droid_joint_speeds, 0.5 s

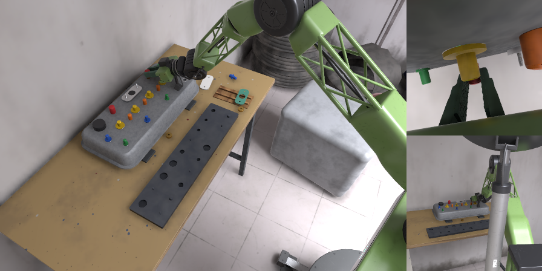R joints -1 56 88 140 34 24, 1164 106 112, 83 38 -41, -42 91 0, 21. Torso joints 623. Camera 302 666 933, 44 -46 -77, -72 -70 0

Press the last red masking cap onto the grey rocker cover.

[0.00, 0.02, 0.00, 0.02, 0.01, -0.02, 1.00, 0.000]
